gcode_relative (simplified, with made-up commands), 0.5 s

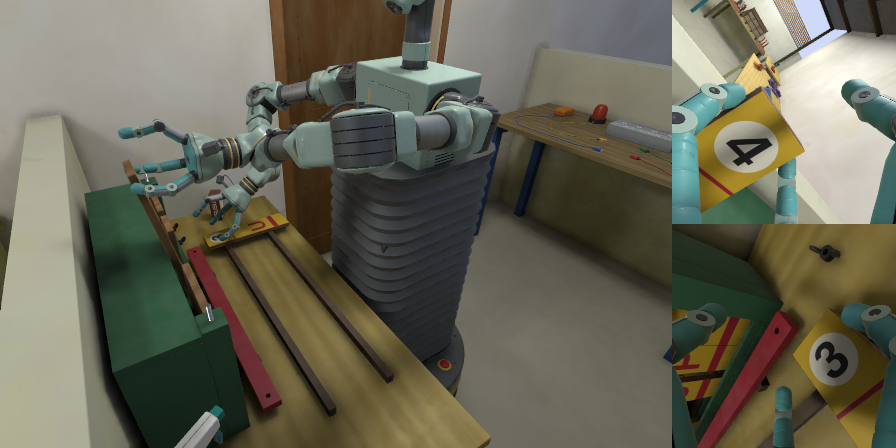R 512 -315 93, 82 0 -57, -57 1 -82, 102, tips 0 -59 147, 51 30 147, -52 29 147. L 692 43 470, 100 -1 7, -7 -1 100, 86, tips 0 59 147, 41 -19 149, -43 -21 149. Base. Camera 729 764 764, -44 -71 -55, -85 53 0

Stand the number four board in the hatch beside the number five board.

T1 G91 G1 X-0.1 Y0.2 Z-0.6
T2 G91 G1 X-23.8 Y1.8 Z-33.6 A-1.0 B-7.1 C-0.5 S70.6
